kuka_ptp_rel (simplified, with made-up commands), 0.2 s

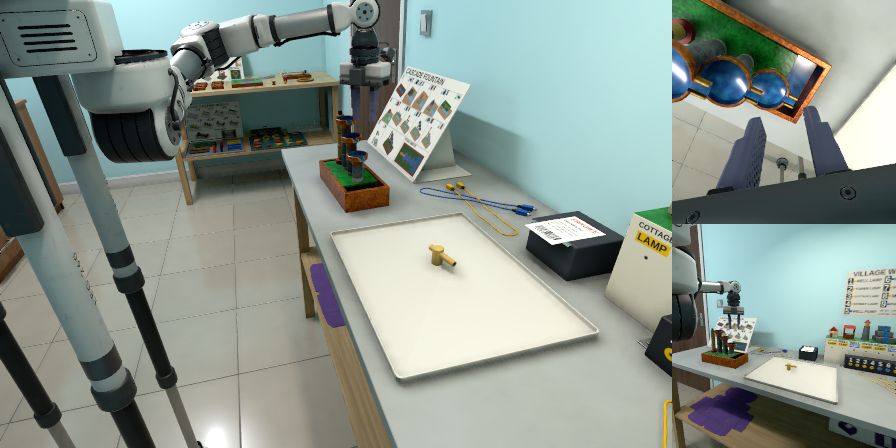R joints -72 103 81 95 76 98 -62, 718 200 1025, -1 0 -100, 59 -80 -1, 33. Torso joints 627. Base. Camera 315 -689 1262, 29 83 -48, 93 -35 -4

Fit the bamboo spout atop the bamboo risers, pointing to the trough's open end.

PTP_REL {A1 3.26, A2 -1.96, A3 0.42, A4 4.97, A5 1.75, A6 -1.35, A7 12.06}
